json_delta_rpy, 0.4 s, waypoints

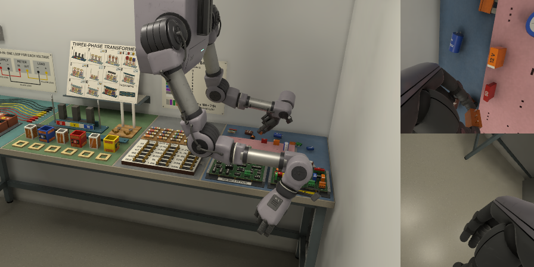R 420 -267 62, -18 41 -90, -40 -86 -31, 30, tips 15 24 124, 22 69 125, 5 69 125, -11 40 66, -27 38 59. L 282 458 62, -68 -21 -70, -16 -89 43, 9, tips 14 -29 124, 22 -62 125, 5 -45 63, -12 -42 56, -28 -39 51. Base. Camera 472 -1288 844, -25 87 -42, 96 29 3

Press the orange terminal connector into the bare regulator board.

{"right": {"position": {"x": -1.0, "y": 28.3, "z": -4.7}, "rotation": {"roll": 11.9, "pitch": 0.4, "yaw": 10.0}, "thumb": {"thumb_x": 0.1, "thumb_y": 0.0, "thumb_z": 0.0}, "index": {"index_x": -0.2, "index_y": 0.1, "index_z": 0.0}, "middle": {"middle_x": 0.0, "middle_y": 0.1, "middle_z": 0.0}, "ring": {"ring_x": -0.1, "ring_y": 0.0, "ring_z": 0.1}, "little": {"little_x": -0.1, "little_y": 0.2, "little_z": 0.5}}, "left": {"position": {"x": 2.3, "y": -37.9, "z": -2.9}, "rotation": {"roll": -15.2, "pitch": 0.6, "yaw": -9.6}, "grip": 0.00, "thumb": {"thumb_x": 3.3, "thumb_y": -12.6, "thumb_z": -3.0}, "index": {"index_x": -1.0, "index_y": 11.5, "index_z": -3.8}, "middle": {"middle_x": 0.0, "middle_y": -0.1, "middle_z": 0.0}, "ring": {"ring_x": 0.2, "ring_y": 0.4, "ring_z": 0.3}, "little": {"little_x": 0.0, "little_y": -1.0, "little_z": 0.0}}, "base": {"forward": 0.0, "left": -0.2, "turn_left": 0.0}}
